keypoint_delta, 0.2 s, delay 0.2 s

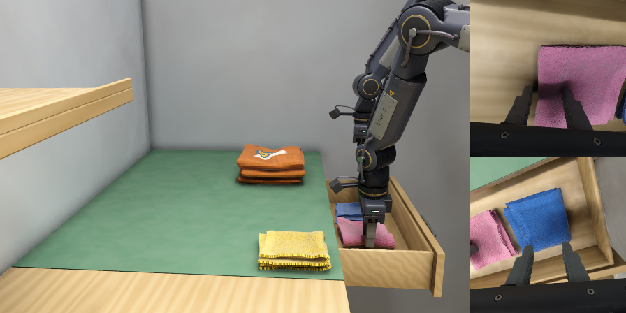R 353 381 1344, -3 100 -7, 37 7 93, 37. L 318 499 1125, 2 98 18, 12 -19 98, 39. Base. Camera 1192, 0 25 97, 100 2 0

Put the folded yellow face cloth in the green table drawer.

R500500500 L500489504499502494499499494 B500500500
